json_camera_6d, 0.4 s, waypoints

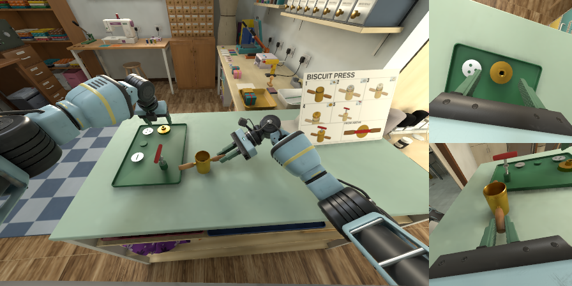R 27 54 548, -83 53 16, -31 -68 66, 19. L -251 -92 660, -2 43 90, 100 -8 6, 80. Base. Camera 471, 0 -70 -71
{"right": {"position": [0.027, 0.054, 0.548], "rotation": [-0.458, -0.504, -0.732, -0.310, -0.682, 0.663], "gripper": 0.019}, "left": {"position": [-0.251, -0.092, 0.660], "rotation": [-0.097, -0.900, 0.426, 0.995, -0.077, 0.062], "gripper": 0.080}, "base": [0.000, 0.000, 0.000]}

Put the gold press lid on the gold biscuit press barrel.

{"right": {"position": [0.027, 0.054, 0.548], "rotation": [-0.459, -0.504, -0.732, -0.310, -0.681, 0.663], "gripper": 0.007}, "left": {"position": [-0.250, -0.086, 0.673], "rotation": [-0.096, -0.900, 0.426, 0.995, -0.077, 0.062], "gripper": 0.069}, "base": [0.000, 0.000, 0.000]}
